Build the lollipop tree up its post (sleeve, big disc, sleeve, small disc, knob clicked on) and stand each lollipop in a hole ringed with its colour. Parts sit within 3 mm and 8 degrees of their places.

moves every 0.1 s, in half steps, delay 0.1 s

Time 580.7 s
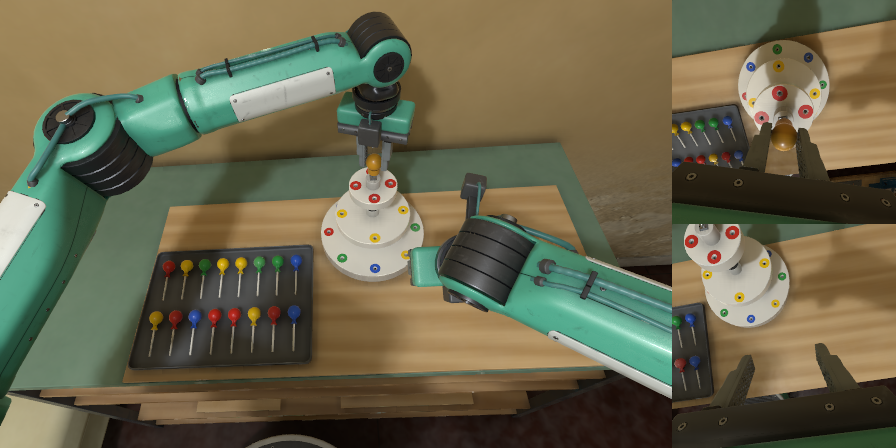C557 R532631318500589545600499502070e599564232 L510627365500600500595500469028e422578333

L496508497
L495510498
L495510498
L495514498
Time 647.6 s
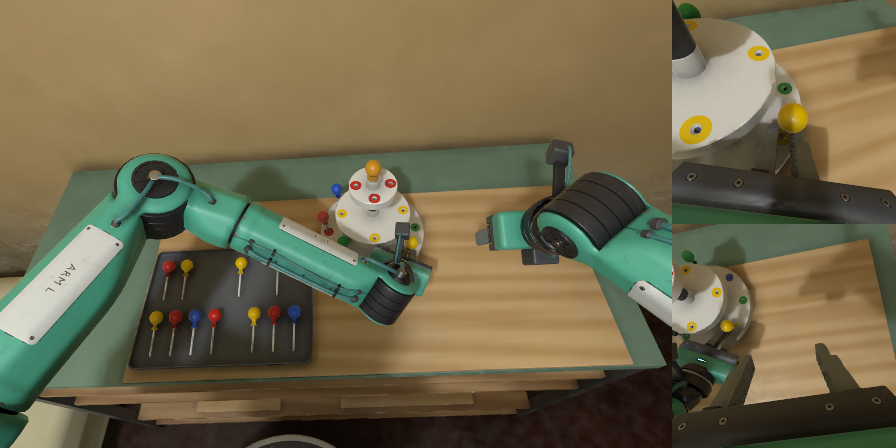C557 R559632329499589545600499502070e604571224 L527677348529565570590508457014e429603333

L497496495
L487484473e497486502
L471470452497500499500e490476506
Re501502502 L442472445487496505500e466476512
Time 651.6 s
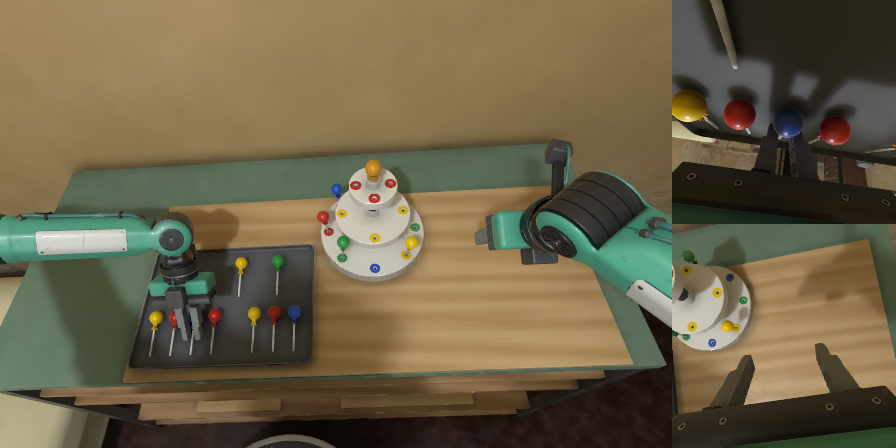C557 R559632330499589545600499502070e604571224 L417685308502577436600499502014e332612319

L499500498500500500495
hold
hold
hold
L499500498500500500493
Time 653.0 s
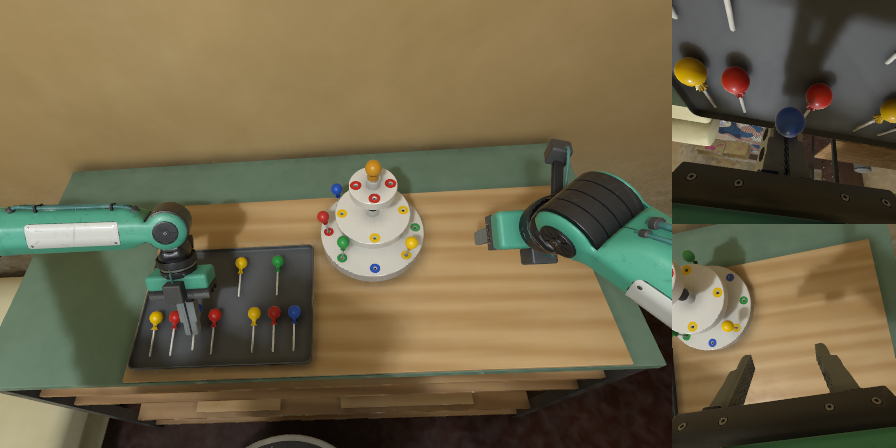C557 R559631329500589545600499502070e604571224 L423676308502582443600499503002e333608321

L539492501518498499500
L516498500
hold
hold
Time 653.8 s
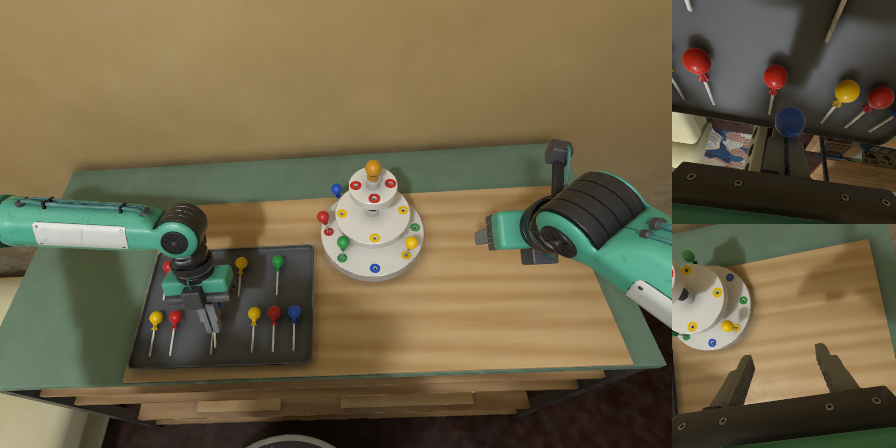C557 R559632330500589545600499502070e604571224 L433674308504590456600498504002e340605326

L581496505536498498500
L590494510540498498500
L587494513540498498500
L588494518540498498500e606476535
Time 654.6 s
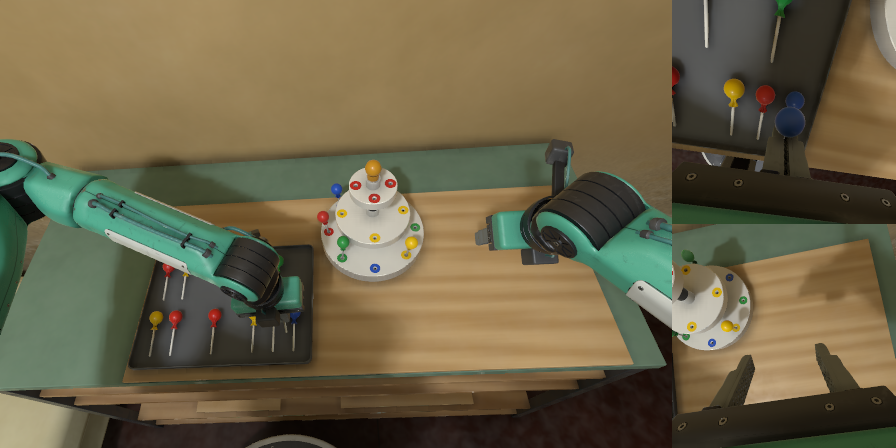C557 R559632329499589545600499502070e604572224 L467672313505600507600495505002e378599339

L585490538540500498500
L585490542541500500500e607482495
L586490544541500500500e606480489
Re499496503 L584488547538500499500e601484485
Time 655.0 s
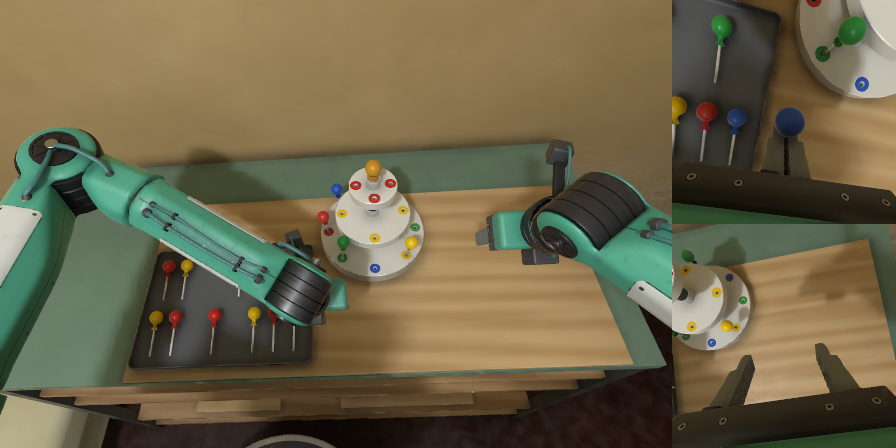C557 R559632329499589545600499502070e604571224 L486671321505594535600493504002e402595339

L578490550537500500500e592490481
L570492557535500501500e582496479
L560500558530500501500e563500481
R496500497 L539506558522502499500e541510487
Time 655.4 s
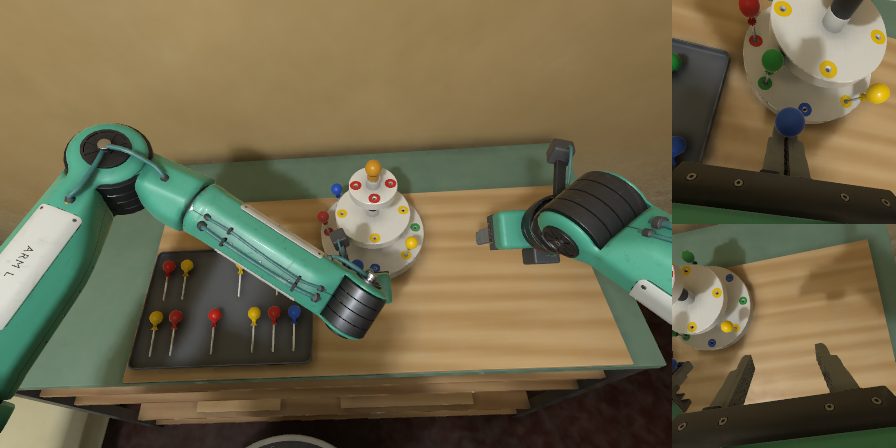C557 R559631329500589545600499502070e604570224 L503669331505581558600492503002e421592335

L520508553513502499500e518510495
L505504534
L499504510
hold
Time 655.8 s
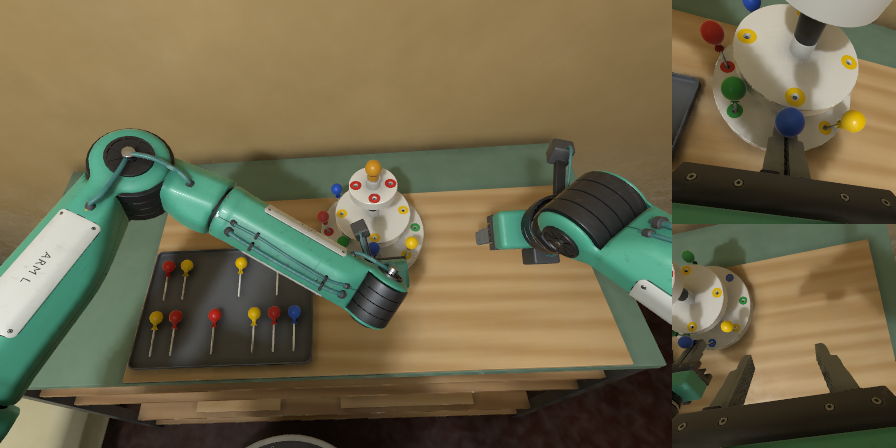C557 R559631329500589545600499502070e604570224 L510670341505574567600492501002e426593334

hold
hold
hold
L495500498
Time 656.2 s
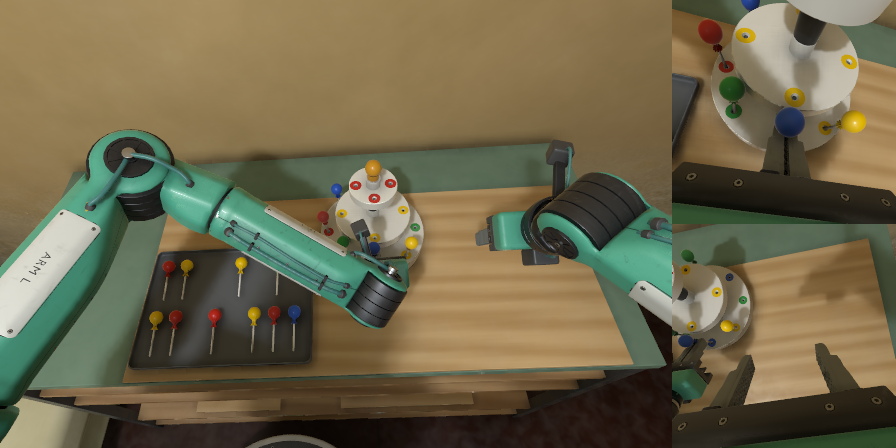C557 R559632329499589545600499502070e604570224 L510671341505574567600492501002e426593334

L495504498
L496508497
L496510497
L496510497
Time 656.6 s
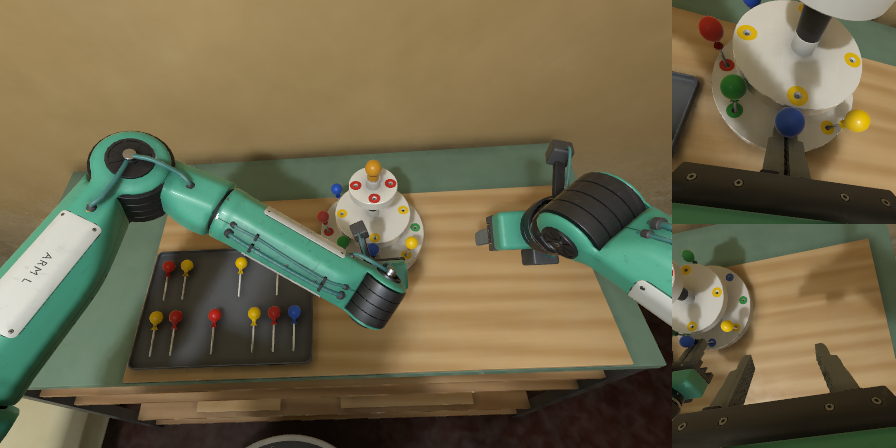C557 R559632329499589545600499502070e604570224 L509672341505574567600492501002e426594334

L497510499
L499510498
L499510498
L497510499
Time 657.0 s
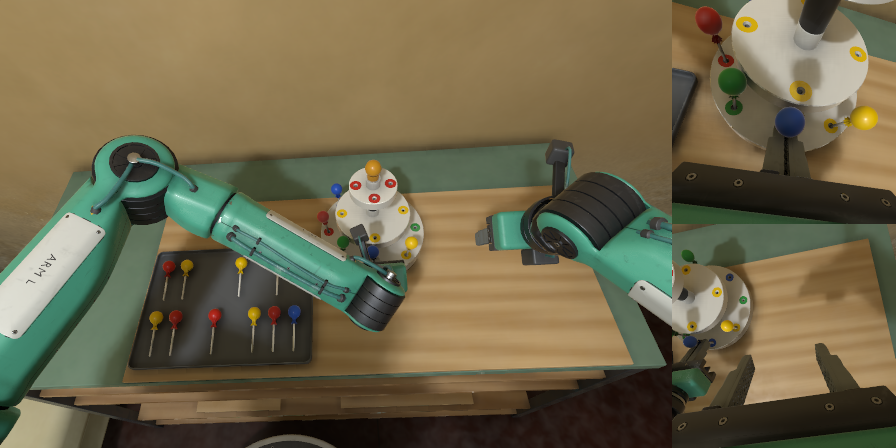C557 R559632329499589545600499502070e604570224 L509674341505574567600492501002e426596334

L497508499
L496506497
hold
hold
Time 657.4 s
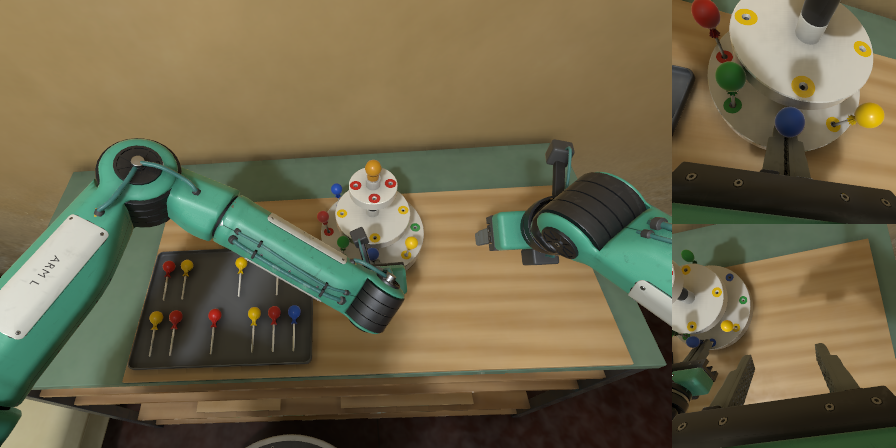C557 R559632329499589545600499502070e604570224 L510676341506574567600492501002e426597334

hold
L497498499
L497498499501498502511
hold
L499498498500500500500
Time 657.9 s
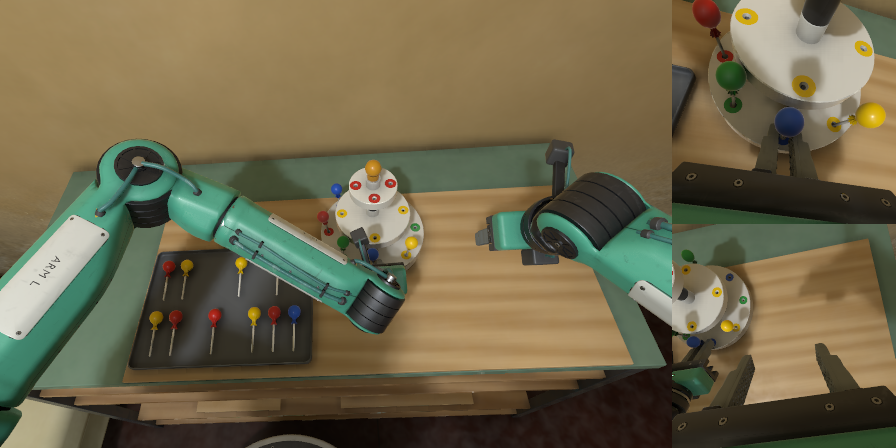C557 R559632329499589545600499502070e604570224 L509676341505574567600492502013e427597334

hold
L497496495
L497484474
Re500504504 L492470456e505482497
L460470456488500500500e469474510
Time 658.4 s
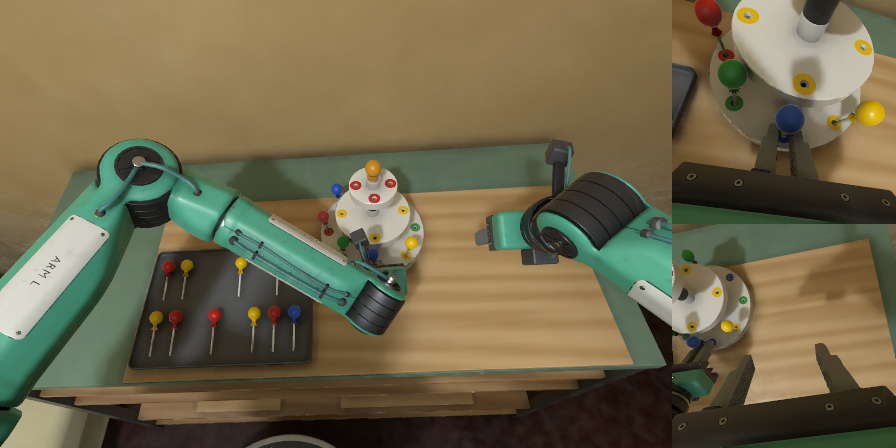C557 R559632329499589545600499502070e604570224 L509675339505574567600492501013e427597334

L422478470474500498506
L395490487465498499500
L384498498461500499500e365496525
L385502502462500501500
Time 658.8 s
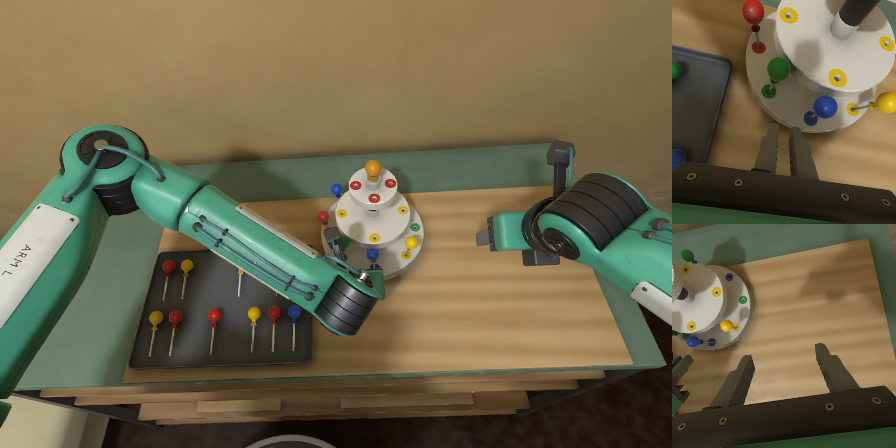C557 R559632329499589545600499503070e604570224 L496671333505583555600492502013e413593338

L385500502462500501511
L386500501462500501500
L386500501462500501500e364502486
L386500501462500501500e368502477
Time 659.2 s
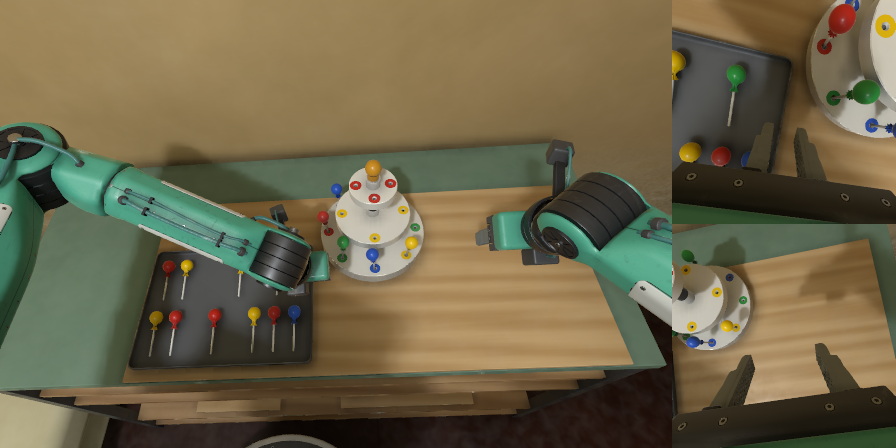C557 R559632329499589545600499502070e604570224 L473671334505595531600493504024e383593340

L385498502462500501505e375502469
L386498501462502501500e378506462
Re498496505 L388496500462502501500e392508457
L388496500460502502500e400510455
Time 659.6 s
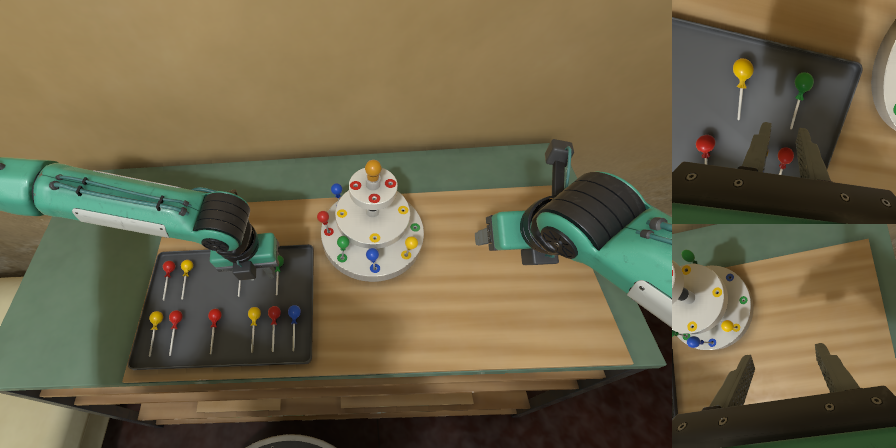C557 R559631329499589545600499502070e604570224 L450671335505600504600495505029e357594334

Re498494505 L388496500463502503508e416510455
Re497496504 L389496502463502503500e426508457
L393502500463502503500e441512460
L400504501467502502500
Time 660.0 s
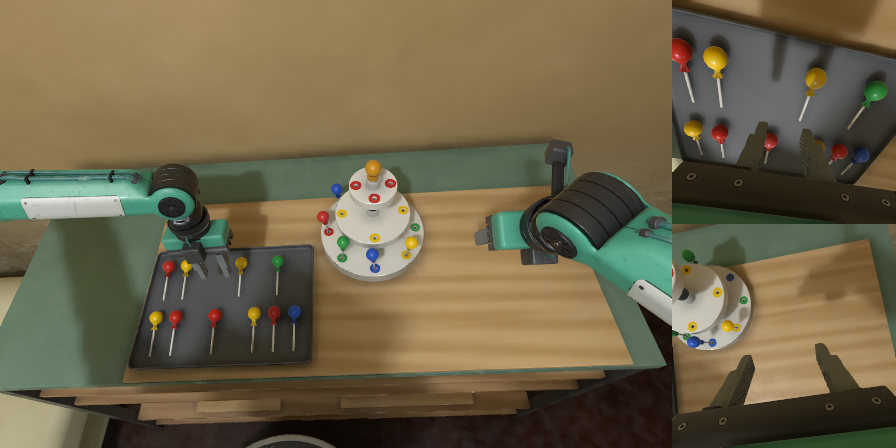C557 R559632329499589545600499503070e604569224 L427671335503597477600498504037e337595324

L409512500470502503500
L431526499476502502500
L458534498485502502500
L481526499
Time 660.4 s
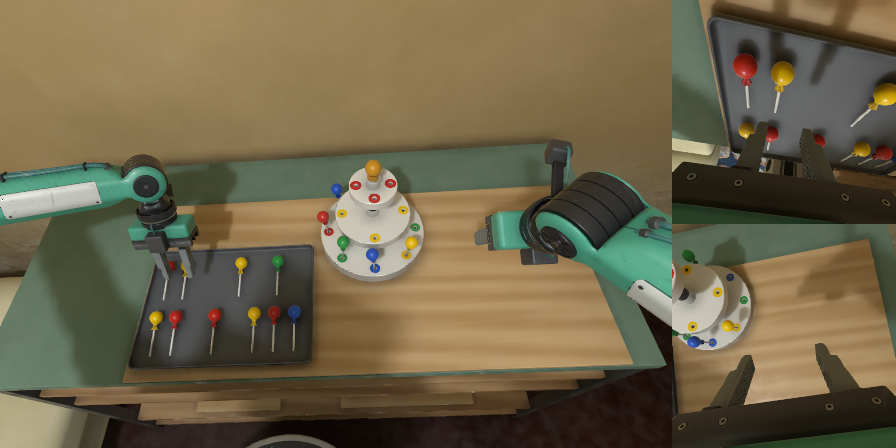C557 R559631329500589545600499503070e604570224 L408674336502590456600499503037e328599317

hold
hold
hold
L499498498
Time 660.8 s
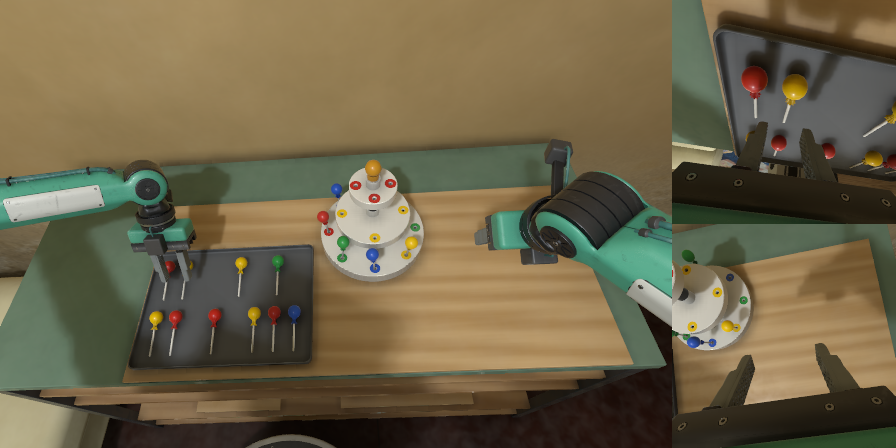C557 R559632329499589545600499502070e604570224 L406677336501589454600500503037e328600317

hold
L501498497
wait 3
L501514502500500500487
L502532503499500498476
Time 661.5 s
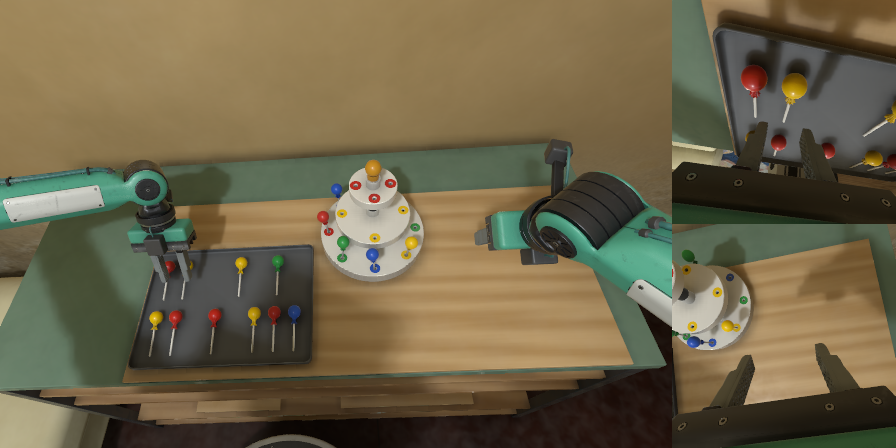C557 R559632329499589545600499502070e604570224 L406677336501589454600500502037e328600317

L501540502
L501534502
L502522499
L500510500
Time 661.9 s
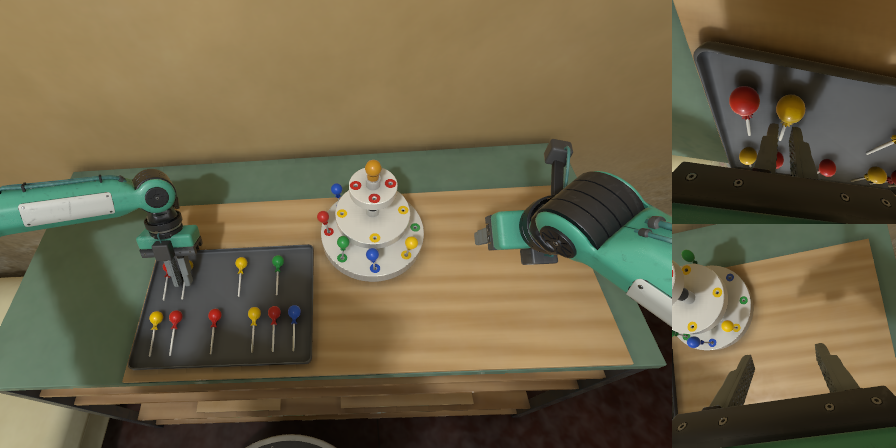C557 R559632330500589545600499502070e604570224 L406685337502588453600500502013e330603318

L499502498
Le505494504
L499498498500500500495
hold
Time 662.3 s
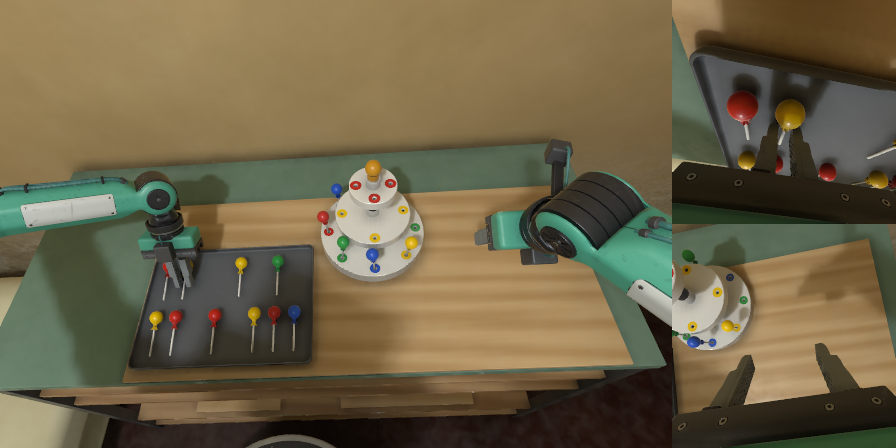C557 R559631329500589545600499502070e604569224 L406686337502588453600499502013e330603319

hold
hold
L501498497500500500493
hold
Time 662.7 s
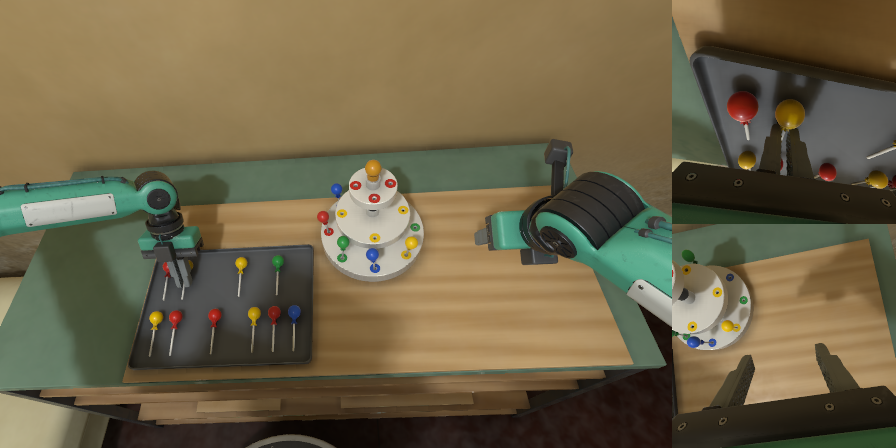C557 R559632329500589545600499502070e604569224 L406686337502588453600500502003e330603319

L501494497
L503468501502502499500
L507442505504506500500
L525428516513514499500
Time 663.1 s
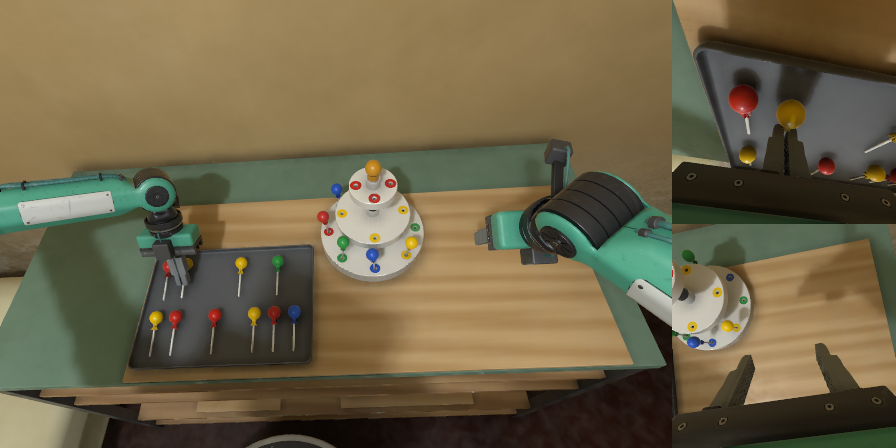C557 R559632330500589545600499502070e604569224 L407684337501588453600499502002e330602319

L541434525520522498500
L544454526520522498500
L534474520517518497500
L517488511
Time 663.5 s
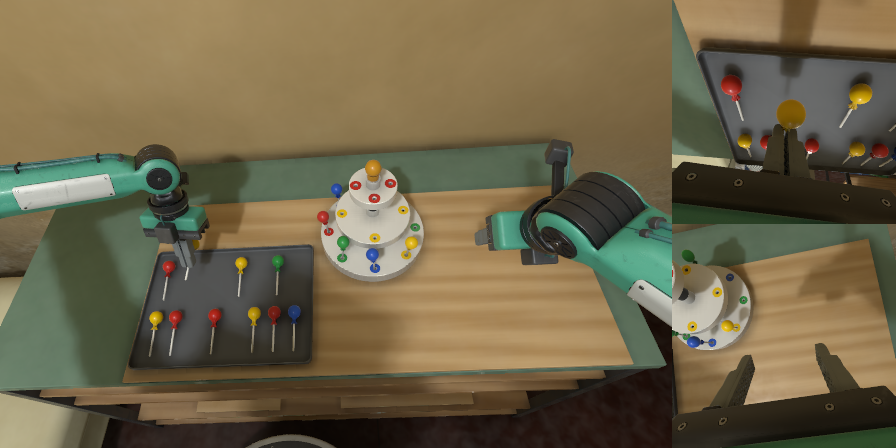C557 R559632329499589545600499502070e604569224 L415670342497594465599499488002e334597322

hold
hold
hold
hold
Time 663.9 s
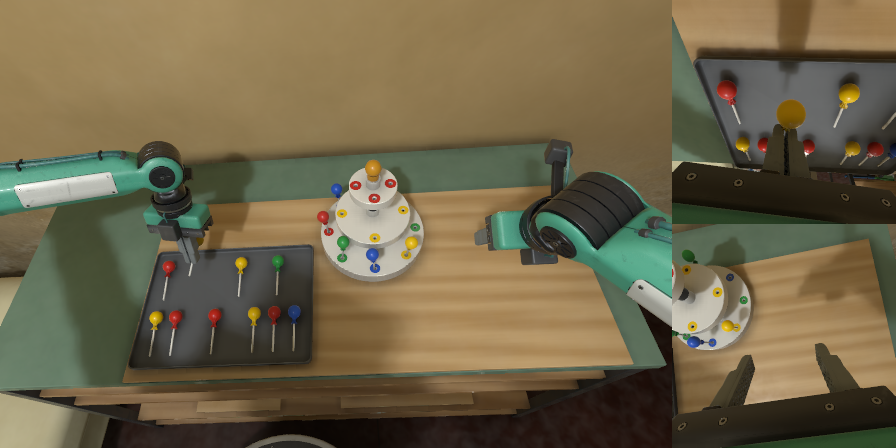C557 R559632329500589545600499502070e604569224 L416670343497595468599498485002e335596323

hold
L510494506506506499500
L524488514511514496500e518486513
L541480525519522494500
L551476531523526492500
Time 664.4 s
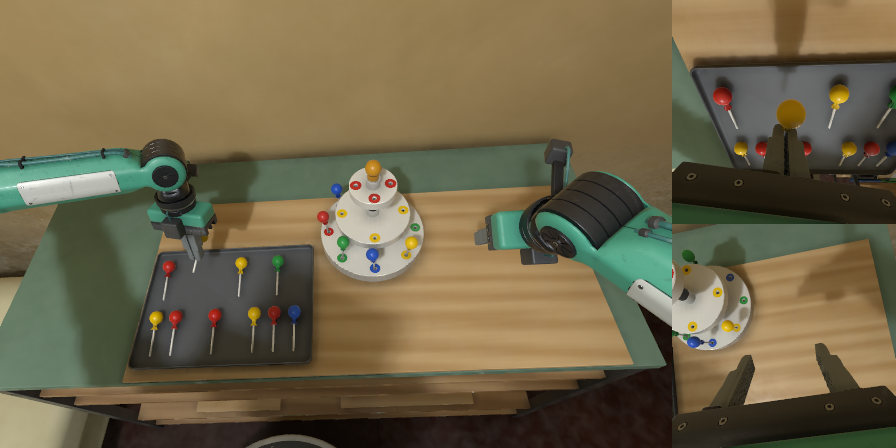C557 R559631329500589545600499502070e604569224 L419668345497596473598497479002e337595324

L558472534526528490500
L561472535525530488500
L561472535524530486500
L561474535524530486500
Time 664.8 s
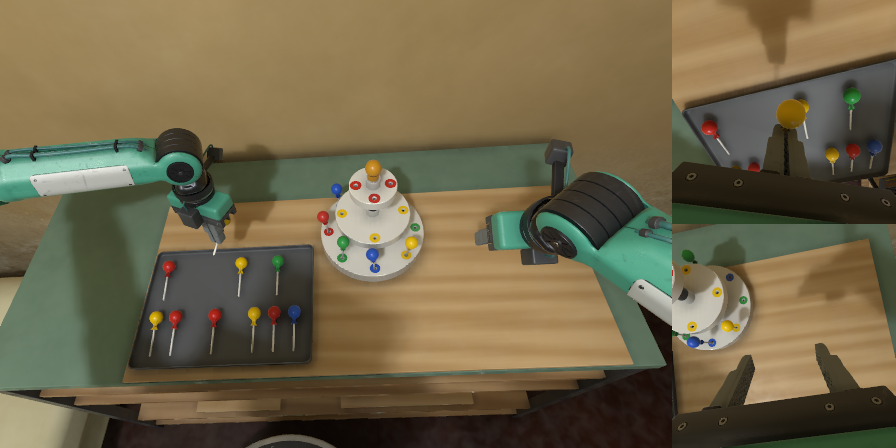C557 R559632329499589545600499502070e604569224 L432663353500600491591496458002e343593327

L561476535524530485500
L560476533521530484500e527490512
L560478533520530482500
L561480532522530481500
